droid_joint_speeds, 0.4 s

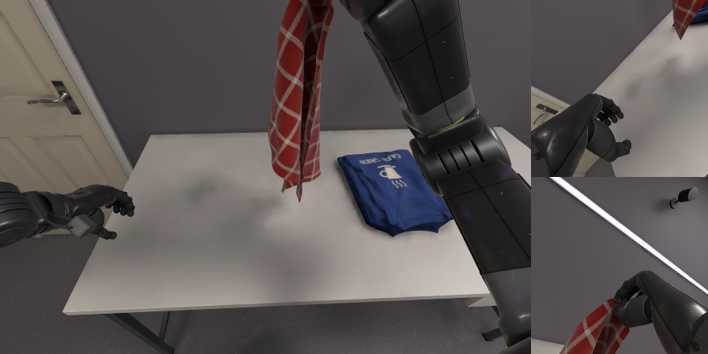R joints 85 15 -39 113 7 -108 50, 515 -94 1432, 74 0 -67, 66 -17 73, 0, tips 15 43 122, 21 57 125, 4 58 125, -13 53 121, -28 55 109. L joints 79 84 -90 129 55 -48 43, 401 304 1034, 9 -2 -100, -96 25 -9, 42, tips 15 -19 124, 21 -75 125, 4 -75 125, -13 -76 122, -28 -77 109. Torso joints 391. Base. Head -3 45. Camera 73 -2 1486, 71 -4 -70, -5 -100 0

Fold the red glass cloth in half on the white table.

[0.00, 0.00, 0.00, 0.00, 0.00, 0.00, 0.00, 1.00, 0.000, 0.000, 0.000, 0.000, 0.000, 0.000, 0.000, 0.000, 0.000, 0.000, 0.000, 0.000, 0.000, 0.000, 0.000, 0.00, 0.00, 0.00, 0.00, 0.00, 0.00, 0.00, 0.57, 0.000, 0.000, 0.000, 0.000, 0.000, 0.000, 0.000, 0.000, 0.000, 0.000, 0.000, 0.000, 0.000, 0.000, 0.000, 0.000, 0.000, 0.000, 0.000, 0.00, 0.00]
